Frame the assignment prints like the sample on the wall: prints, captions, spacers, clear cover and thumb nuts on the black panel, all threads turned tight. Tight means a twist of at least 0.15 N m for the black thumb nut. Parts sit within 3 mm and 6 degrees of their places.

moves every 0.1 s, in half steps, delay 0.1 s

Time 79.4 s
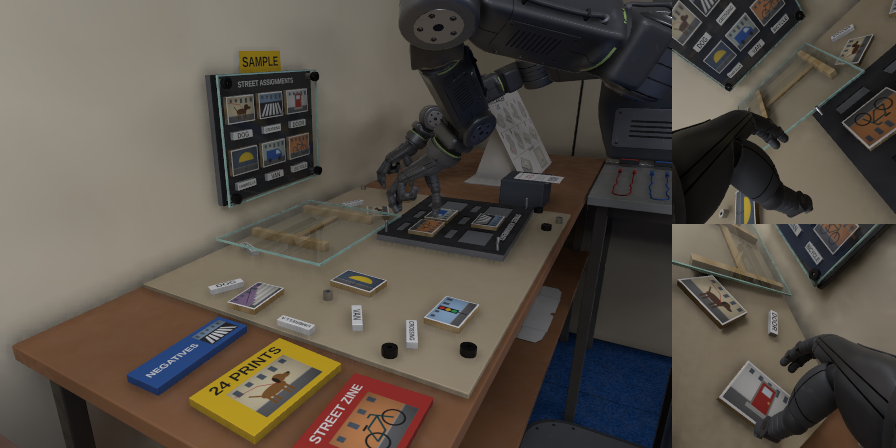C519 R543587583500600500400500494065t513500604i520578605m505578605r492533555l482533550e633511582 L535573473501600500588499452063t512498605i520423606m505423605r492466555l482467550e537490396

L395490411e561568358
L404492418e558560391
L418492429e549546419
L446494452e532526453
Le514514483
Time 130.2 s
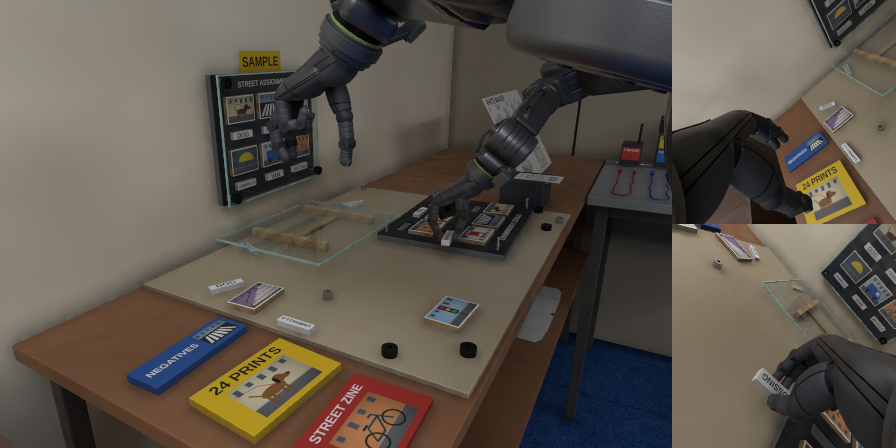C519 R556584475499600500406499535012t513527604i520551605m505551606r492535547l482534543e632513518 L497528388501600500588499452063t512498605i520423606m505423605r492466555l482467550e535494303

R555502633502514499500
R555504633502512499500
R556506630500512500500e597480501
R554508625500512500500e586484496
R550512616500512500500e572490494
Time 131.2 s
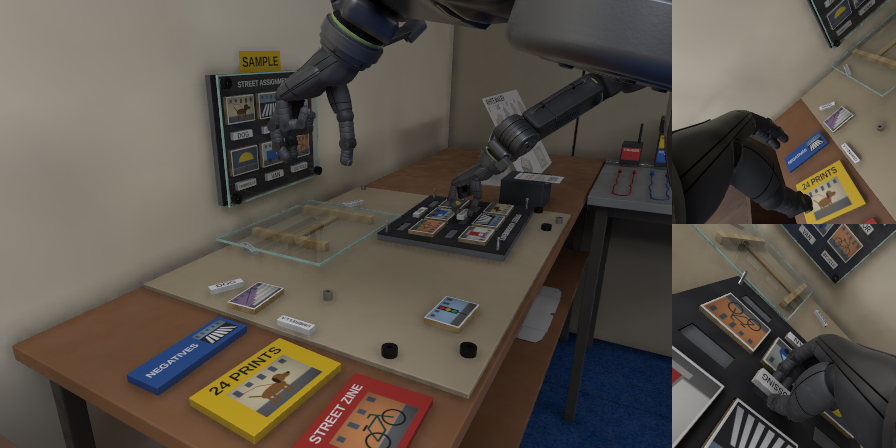C519 R574589519500600500413500549012t513527604i520551605m505551606r492535547l482534543e661510519 L497528388501600500588499452063t512498605i520423606m505423605r492466555l482467550e535494303

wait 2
R502498499
hold
R502502499500496500500
R503504497500492500500
R503508497
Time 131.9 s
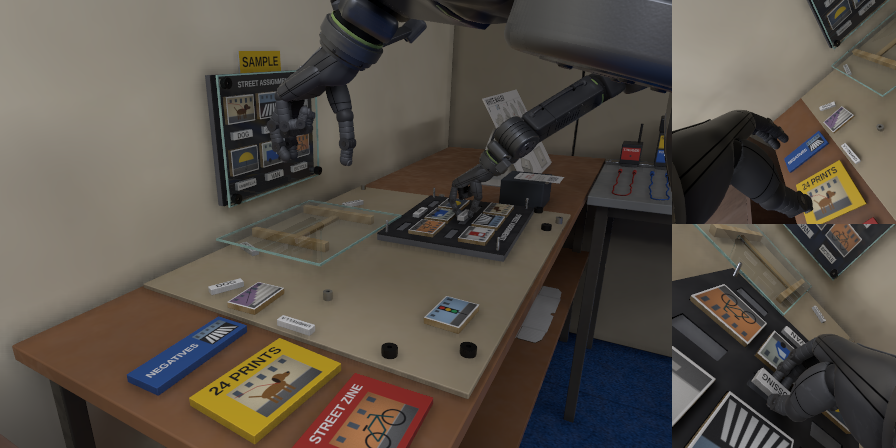C519 R575589520500600500412500548012t513527604i520551605m505551606r492535547l482534543e661510519 L497528388501600500588499452063t512498605i520423606m505423605r492466555l482467550e535494303

R504510498
R502508499t502511497m499493497r500501500l500501500
hold
hold
hold
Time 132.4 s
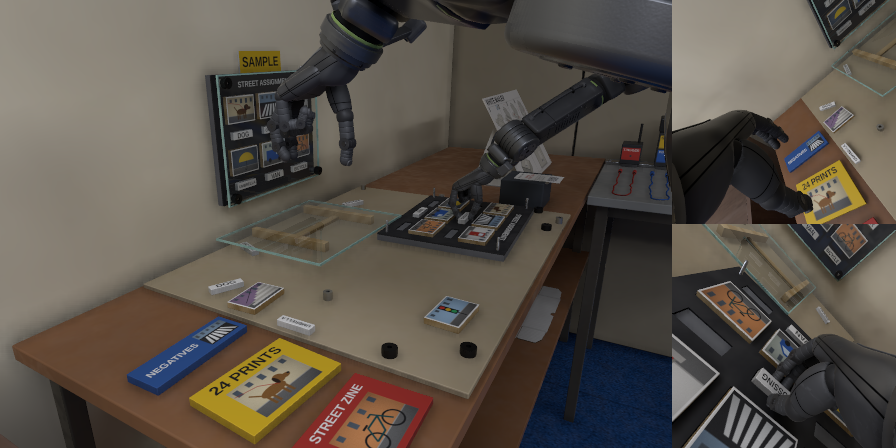C519 R575591520500600500411500546012t513527604i520551605m505550605r492536547l481535543e661510519 L497528388501600500588499452063t512498605i520423606m505423605r492466555l482467550e535494303

Rt501509497i500497499m500496498 L502460499500502500500t501498500i500502500m500503500
Rt500503499i500499500m500498499 L499420503500506500500t501492500i500507500m500509500
Rt500499500i500501500m500501500 L492386510500514500500t500489500i500511500m500512500e492456521
Rt500499500i500501500m500501500 L482376519500526500500t500489500i500511500m500512500e491442528
Rt500498500i500502500m500502500 L459390536500546500500t500490500i500511500m500512500e486436541
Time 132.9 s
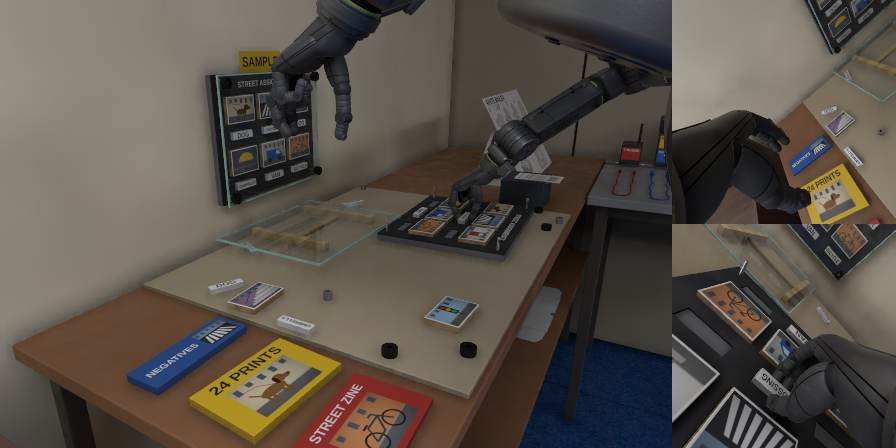C519 R575591520500600500411500546014t513525604i520552605m505551606r492536547l481535543e661510519 L496516389501600500585499448046t513490605i520431606m505432605r492466555l482467550e534488305

R502496499t500498500i500503500m500503500 L440414551501564502500t500491500i500505500m500505500
R502480499t500496500i500504500m500504500 L425454562501576502500t500497500i500506500m500504500
R502460499t500497500i500502500m500505500r500499501l500499501 L421492564501582502500t500497500
R502442499i500501500r500500503l500500502 L431534562503584501500t500497499i500504499m500503499
R501432497i500501500r500499504l500499503 L448564554503586503500t500498500i500501500m500501500
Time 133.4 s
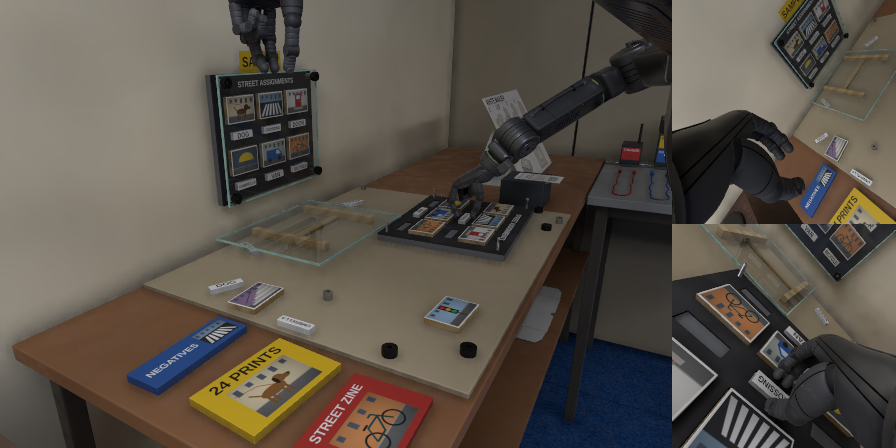C519 R575588520500600500411500546022t513521604i520556605m505556605r492536548l481535543e663509519 L483504399501600499552498415027t513481605i520441606m505441605r492466555l482467550e527481319

R501432497l501498503 L469594544503586503500e461538555
R501438497r500497504l501498504 L490614535503584503500e463548549
R502458499m501500500r500499504 L509628525503578501500e471552537
R502476499r500499503l500500503 L523634516503572501500e476558529
L531636510501564502500e481558522
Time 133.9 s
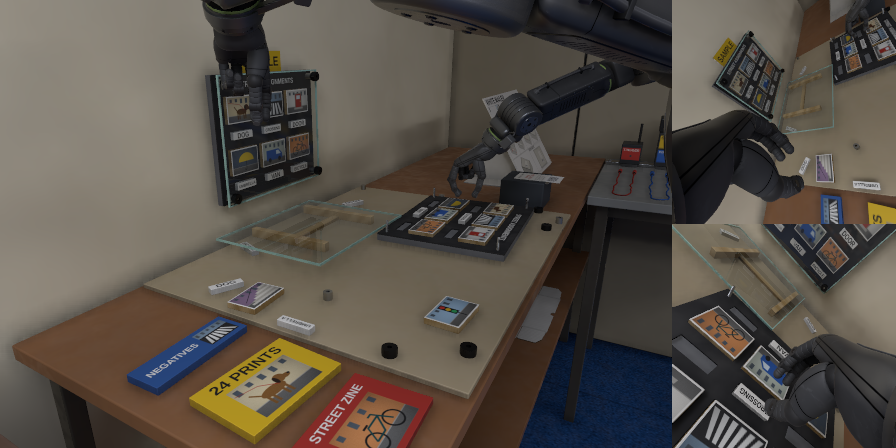C519 R575576520500600500411500546024t513521604i520557605m505558605r492534554l482533549e667506518 L478524408500600499497499400025t513480605i520442606m505442605r492466555l482467550e521490328

Rr500500501 L534636507501556502500
L530638504500548500500
L526638504500542500500
L521640504500536500500
L517640503500530500500
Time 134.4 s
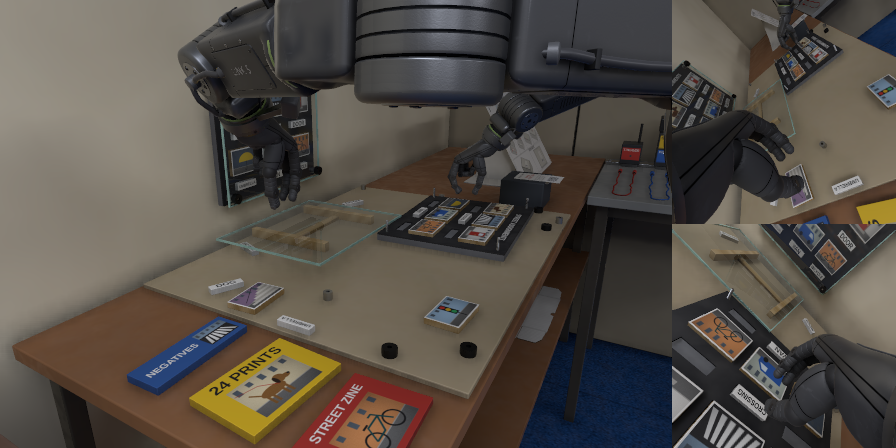C519 R575575520500600500411500546024t513521604i520557605m506558605r492534555l482533550e667506518 L484552410500600500461500408025t513480605i520442606m505442605r492466555l482467550e518503332

L512640503500522500500e493562534
L508636503500516500500e495560537
L504624500501512502500e494556540
L502606499
L502572499501504502500
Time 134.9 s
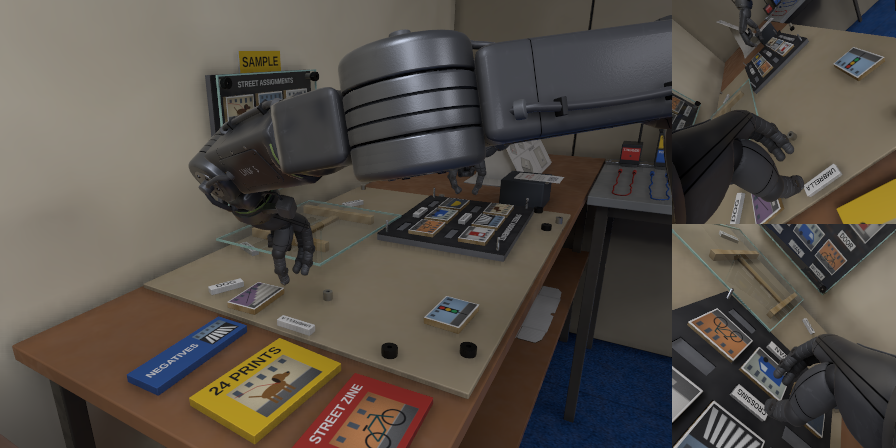C519 R575575520500600500411500546024t513521604i520557605m506558605r492534555l482533550e667506518 L486580410500600500448500415025t513480605i520442606m505442605r492466555l482467550e517515339

hold
hold
hold
hold
L502522499
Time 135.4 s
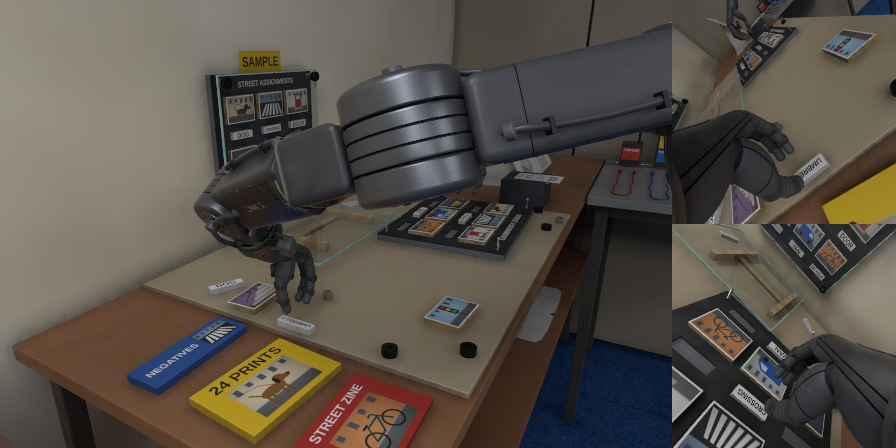C519 R575575520500600500411500546024t513521604i520557605m506558605r492534555l482533550e667506518 L486587411500600500447500415025t513480605i520442606m505442605r492466555l482467550e517517340

L504542498500498500500
L504548498
L504538498
L501522497
L501510497
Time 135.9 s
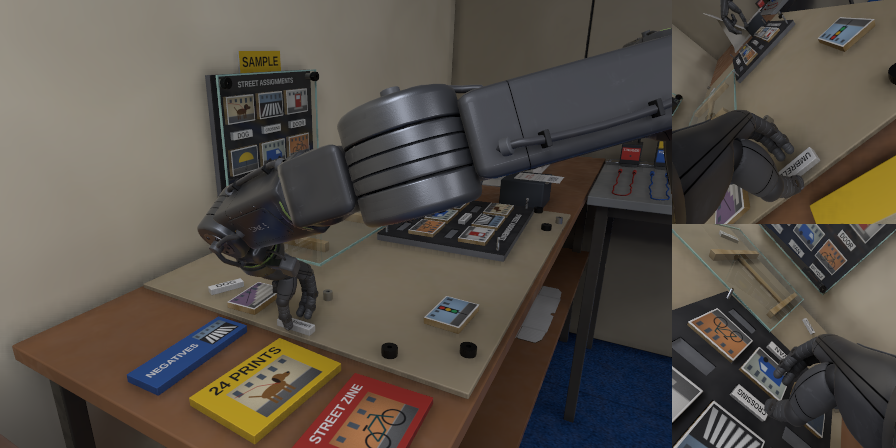C519 R575575520500600500411500546024t513521604i520557605m506558605r492534555l482533550e667506518 L486594411500600500448500415025t513480605i520442606m505442605r492466555l482467550e517521342

L502504499500500500500
L504500498t500497500i500504500m500502500
Lt500495500i500506500m500508500
Lt500495500i500506500m500510500
Lt500495500i500507500m500505500
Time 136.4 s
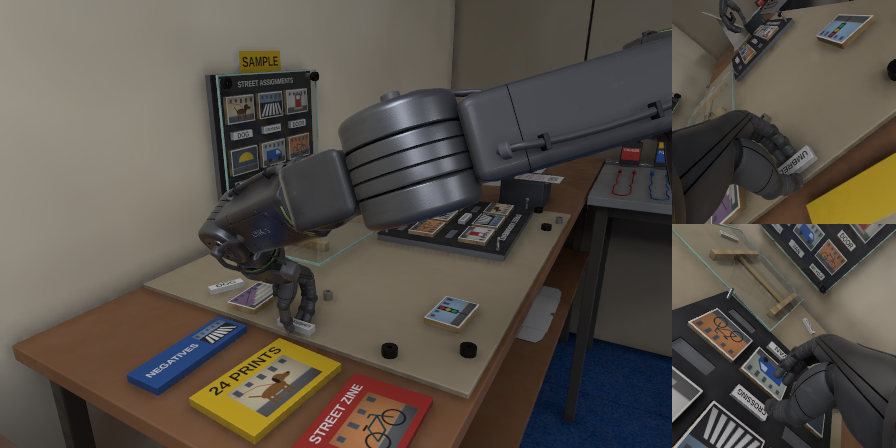C519 R575575520500600500411500546024t513521604i520557605m506558605r492534555l482533550e667506518 L486595410500600500448500415016t513476605i520447606m505448605r492466555l482467550e517522342

Lt500495500m500504500
Lt500495499i500502499m500501499
Lt501491497i499504498m500504498r500500498l500500499
Lt501487495i499505497m500505497l501500498
R499492498 L502496499t501488496r500500498
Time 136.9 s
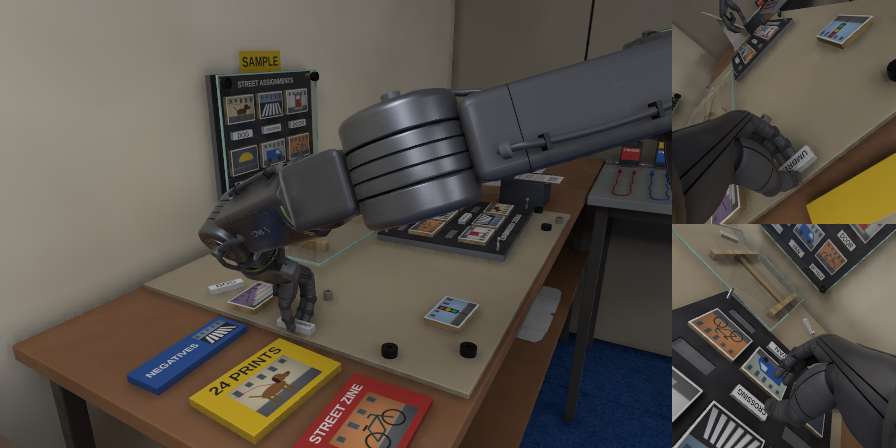C519 R575575520500600500411500546024t513521604i520557605m506558605r492534555l482533550e667506518 L486595410500600500448500415012t513474604i520449605m506449605r492466554l482467549e517522342

R488460503500506500500 L502482499t501488496i499507498m499507497r500500498l501500498
R473424508500514500500 L502462499r500500498l500500498
R452398515500524500500 L499436498r500500498e496464486
R434388519500532500500 L499418498e496454482
R428396521500536500500e422460511 L501410497m500506498r500500498l500499498
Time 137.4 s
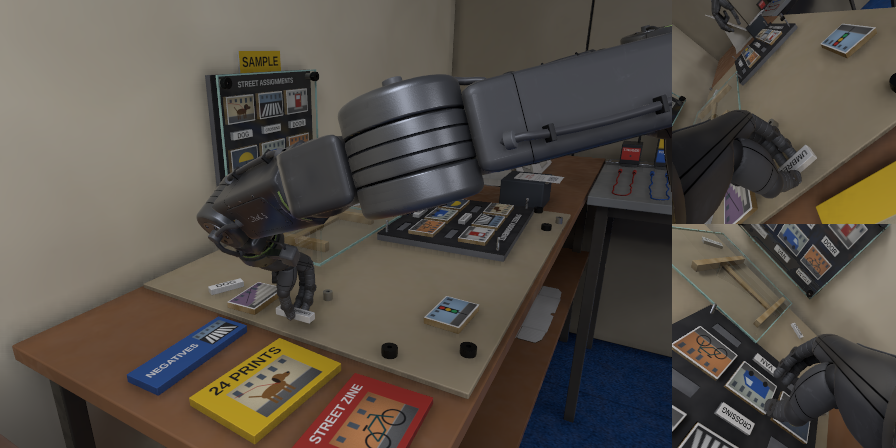C519 R568562523500600500417500556024t513521604i520557605m506558605r492534555l482533550e662503519 L486587410500600500448500415012t513474604i520450605m505450605r492466551l482467546e517517340

R432412520501534502500e417458506 L501416497
R453442512501524502500 L502440499
R475468507 L502466499r500499498l500499498
hold
hold
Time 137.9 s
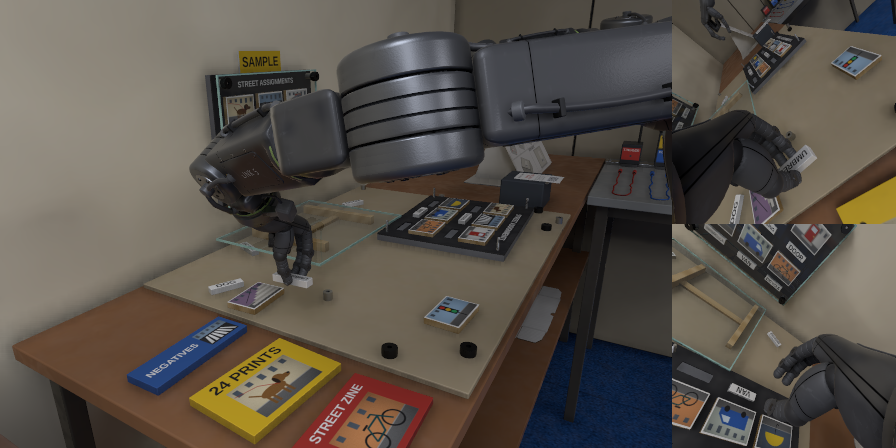C519 R559550525500600500427500568024t513521604i520557605m506558605r492534555l482533550e652497520 L486576410500600500448500415012t513474604i520450605m505450605r492465548l482465543e517512337

R502498499
Lr500499499
B501498500
B505493500
B512484500
B518476500
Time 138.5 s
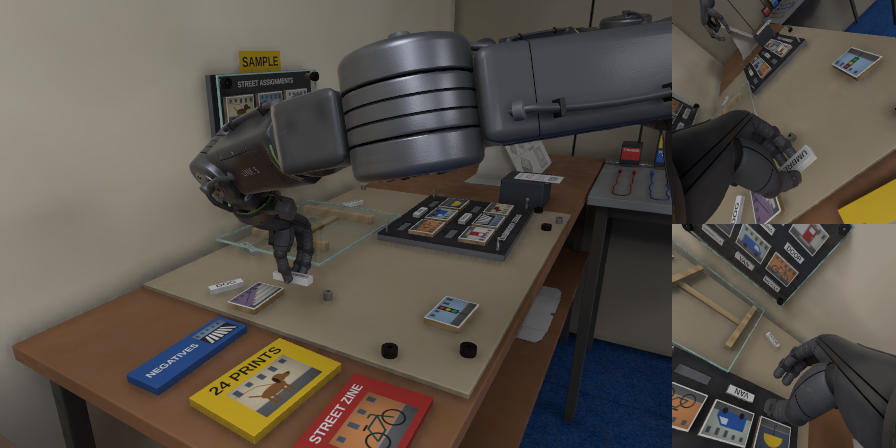C519 R559550527499600500427499568024t513521604i520557605m506558605r492534555l482533550e651497524 L486575412500600500448500415012t513474604i520450605m505450605r492464547l482465543e516512341

B523468500
B528462501
B532456501
B535452500
B538448500
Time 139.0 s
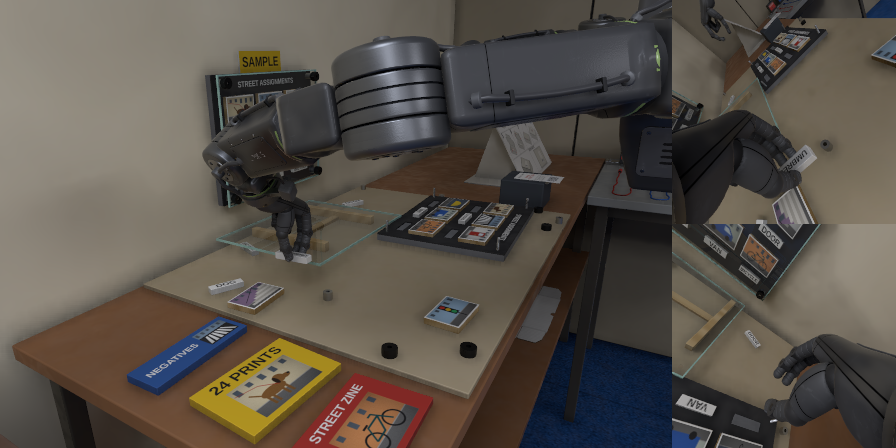C519 R557550552500600500427500568024t513521604i520557605m506558605r492534555l482533550e649497550 L484576437500600500448500414012t513474604i520450605m505450605r492464547l482465543e515512367

B540446501
B540444501
B540445500
B539446500
B537449501
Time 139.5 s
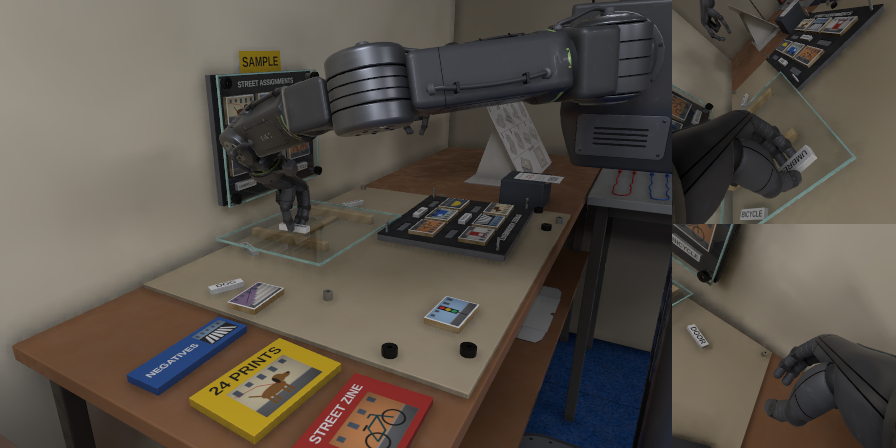C519 R554550589500600500426500568024t513521604i520557605m506558605r492534555l482533550e647497587 L481576473500600500448500414012t513474604i520450605m505450605r492464547l482465543e512512403

B534453501
B530459500
B526465500
B521472500
B515479500
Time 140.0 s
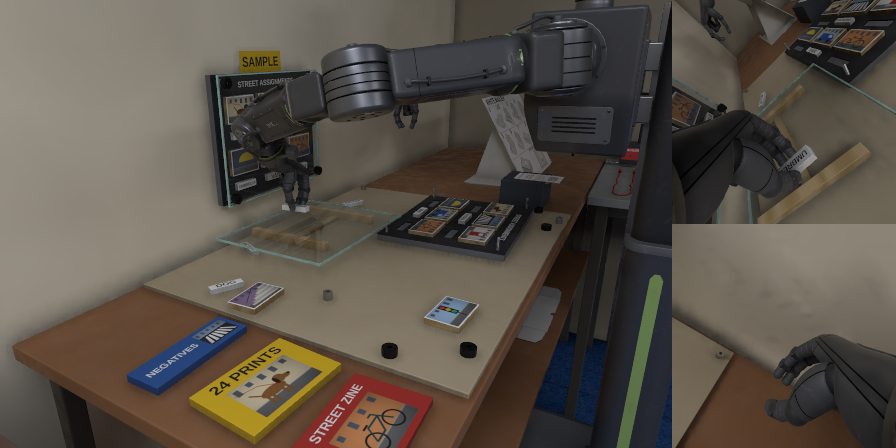C519 R552551617499600500426500568024t513521604i520557605m506558605r492534555l482533550e645497613 L479576501500600500448500414012t513474604i520450605m505450605r492464547l482465543e510512429

B509487500
hold
hold
L505500498500498500500 B500500500
L533502516500482500500
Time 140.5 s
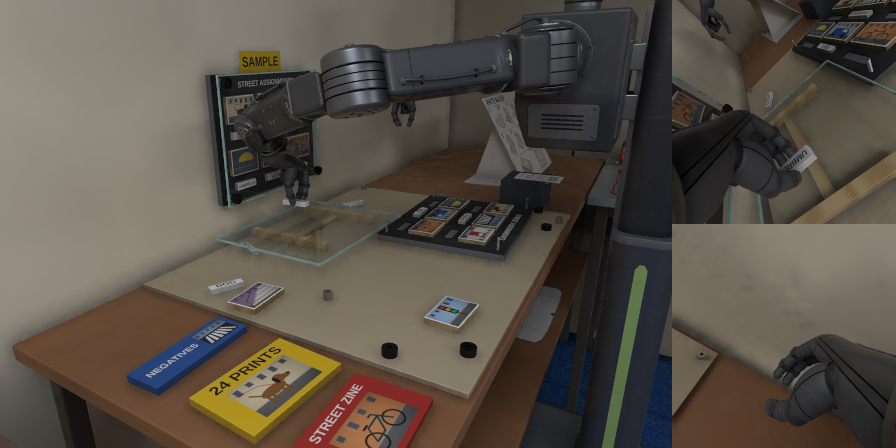C519 R552550622499600500426499568024t513521604i520557605m506558605r492534555l482533550e644497617 L479575506500600500448500414012t513474604i520450605m505450605r492464547l482465543e510512433

L564504539500466500500
L593504555500450500500
Re496500500 L610502560500442500500e504466480
L618502563503438501500
L622504566503438501500
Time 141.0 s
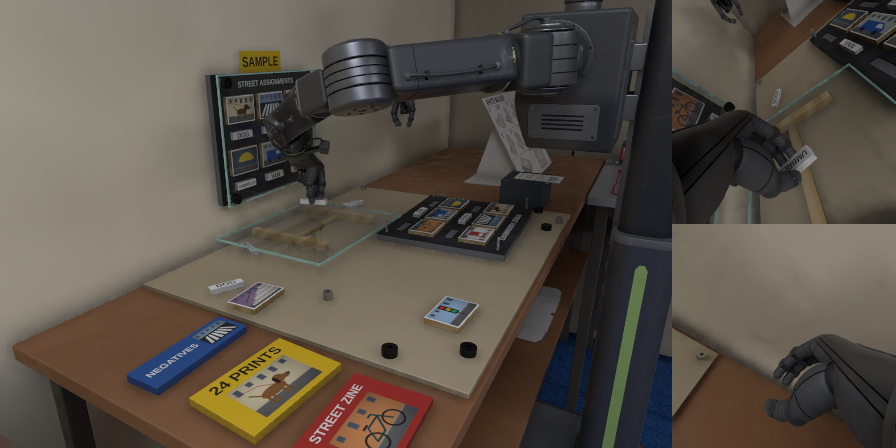C519 R551550622500600500426500568024t513521604i520557605m506558605r492534555l482533550e644497617 L493577515499600498474498403012t513474604i520450605m505450605r492464547l482465543e511507429

L623506565504438498500e489474540
Re496496500 L623506565503440497500e489510544
Re496498500 L622506566505438498500e489544553
L618506568504436500500
L614506569505434502500
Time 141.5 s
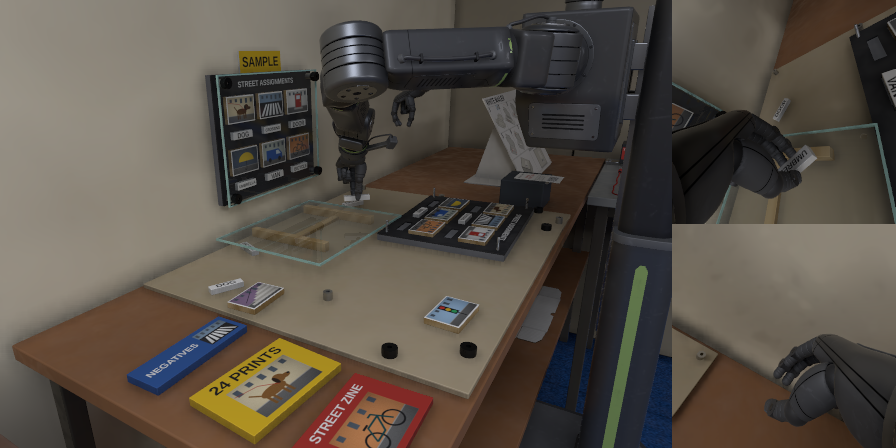C519 R551550622500600500426500568024t513521604i520557605m506558605r492534555l482533550e644497617 L518579528500600497516497401012t513474604i520450605m505450605r492464547l482465543e509508439

L615506571507432501500e498566623
L615508571507434501500e508558645
L619510569504434500500e522538672
L621516569503436501500e540494701
L619518565502436499500e567430727
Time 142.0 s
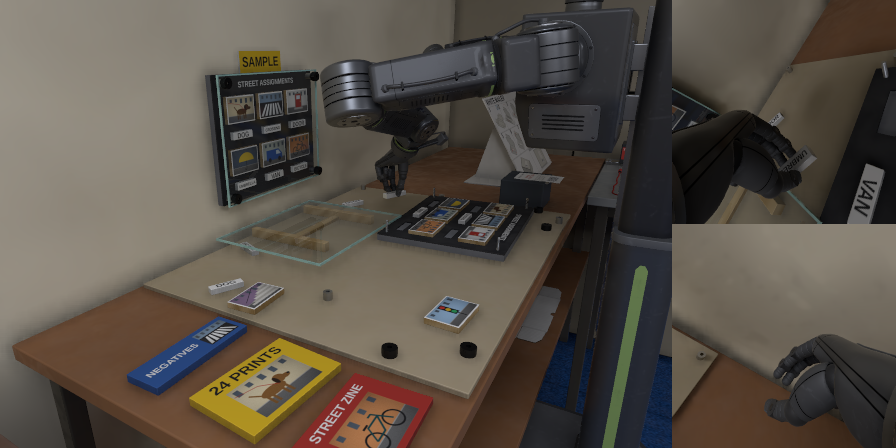C519 R551550622500600500426500568024t513521604i520557605m506558605r492534555l482533550e644497617 L541581542501600499558499418012t513474604i520450605m505450605r492464547l482465543e511518469

L608522559501442502500e591400722
L593524550502446504500e611404694
L572528538502458504500e607440645
L553530526501468502500t500488497m500507497e585476598
L533524516e553494555
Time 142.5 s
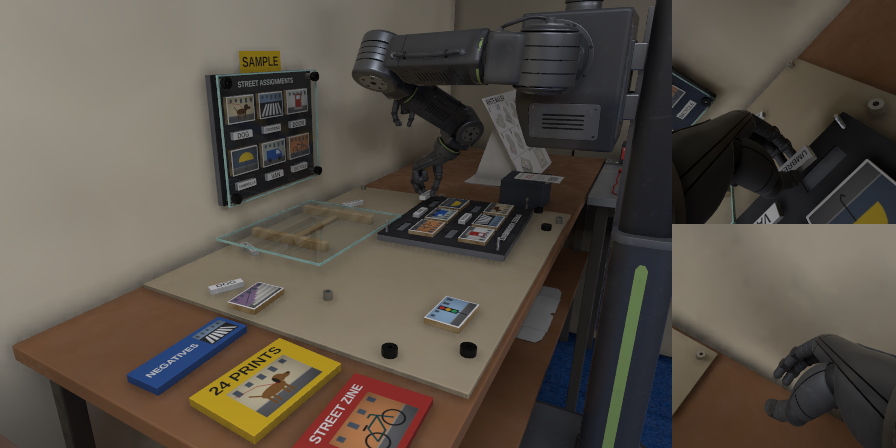C519 R552550622499600500426500568024t513521604i520557605m506558605r492534555l482533550e644497617 L561587554499600500584500445012t513474604i520450605m505450605r492464547l482465543e529503505

L518512505500490500500
L507504501
hold
hold
L501498497
